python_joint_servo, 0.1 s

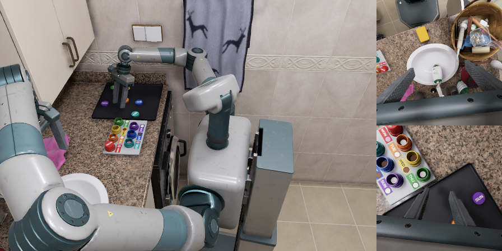R joints 88 70 -80 92 -78 82 -39, 616 -466 962, 17 30 -94, 86 -50 0, 51. L joints 153 35 -118 96 -41 99 -128, 476 216 1300, 0 0 -100, 0 100 0, 128. Torso joints 647. Base. Camera -9 654 1918, 17 -72 -67, -98 -22 -1
right.servo_j([1.534, 1.227, -1.400, 1.597, -1.360, 1.431, -0.674])
right.gripper.move(0.051)
left.servo_j([2.668, 0.612, -2.066, 1.671, -0.711, 1.730, -2.239])
left.gripper.move(0.128)
torso.move(0.647)
base.move(0.000, 0.000, 0.000)

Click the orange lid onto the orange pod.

right.servo_j([1.538, 1.229, -1.400, 1.395, -1.345, 1.470, -0.856])
left.servo_j([2.669, 0.611, -2.065, 1.669, -0.710, 1.732, -2.240])
